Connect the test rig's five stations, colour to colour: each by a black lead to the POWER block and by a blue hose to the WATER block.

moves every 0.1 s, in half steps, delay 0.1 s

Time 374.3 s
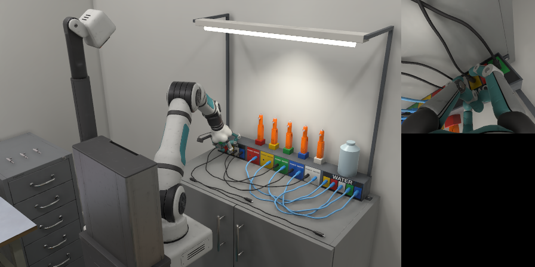C523 R521704686528591531560458568039t500528600i515495646m516522608r484522608l485495646e480603578

hold
hold
R501506496504500498500
R502510494507500495500
hold
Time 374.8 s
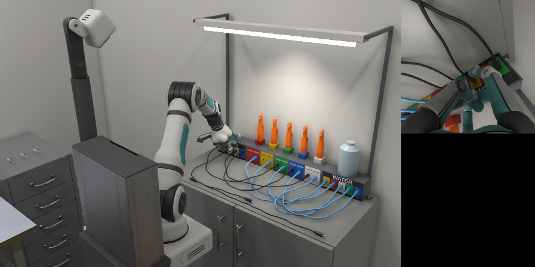C523 R521704686528590532560457568039t500528600i514495646m516522608r484522608l486495647e480602578

hold
R501502498501500498500
hold
hold
Ri490503498l510503497
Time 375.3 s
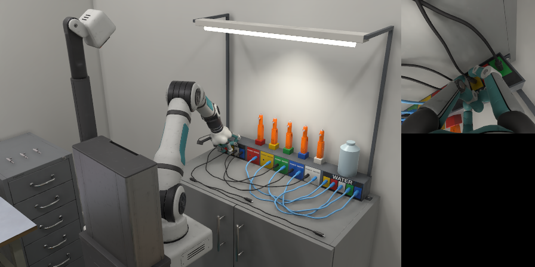C523 R522705686530589534559454567039t500528600i514495646m516522608r484522608l486495647e480602577

Ri478507485l522507485
Ri479507485l521507485
R500500497i478507484l521507483
Ri478505483l522505483
Ri478503483l522503483
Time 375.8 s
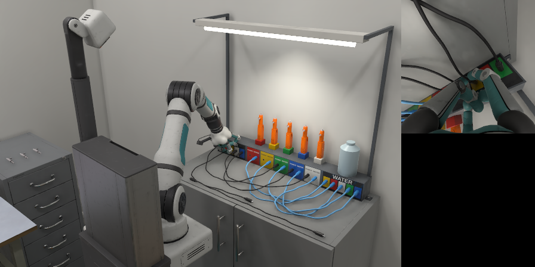C523 R522705686530589534559455567039t500528600i509500644m516522608r484522608l492500643e480602577

Rl522502483
hold
hold
R503500500
R503502503503500500500
R506500505504500498500
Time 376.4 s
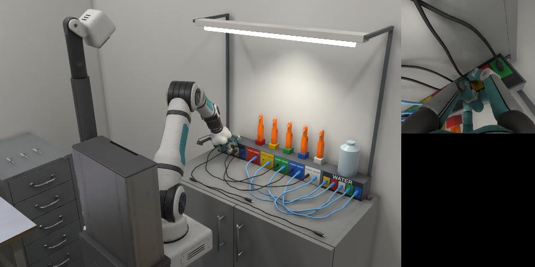C523 R522705686530589534559454567039t500528600i509499644m516522608r484522608l493500643e480602578

R508498506504500495500
R509498508507500495500
R510496510507500495500
R512494510507500495500
R513494513507500495500
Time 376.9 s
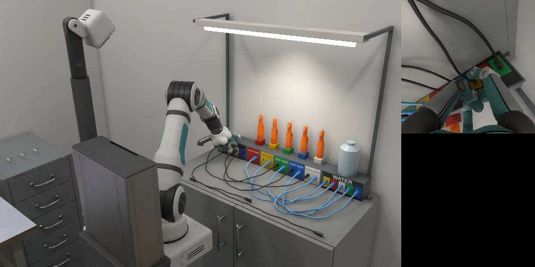C523 R523705687533587537557450565039t500528600i509495644m516522608r484522608l493495643e480602578

R514494514507500495500
R514494514505500497500
R513494513504500498500
hold
hold
